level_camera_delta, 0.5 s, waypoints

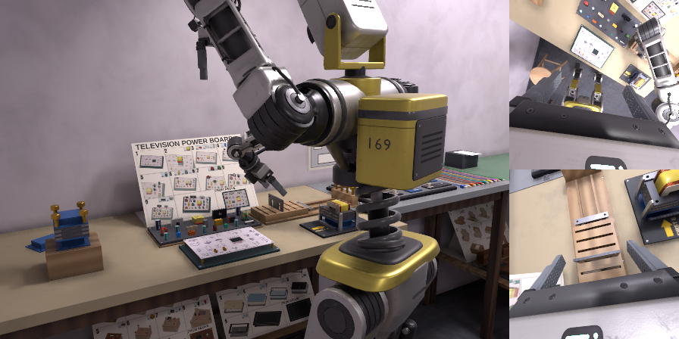R 60 385 1430, 59 74 31, 46 0 -89, 110. L -89 -3 1164, 0 100 0, 70 0 72, 110. Base. Camera 489, 0 22 98, 100 2 0

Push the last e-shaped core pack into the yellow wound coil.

R499535500500500500500 L500500500 B500500500
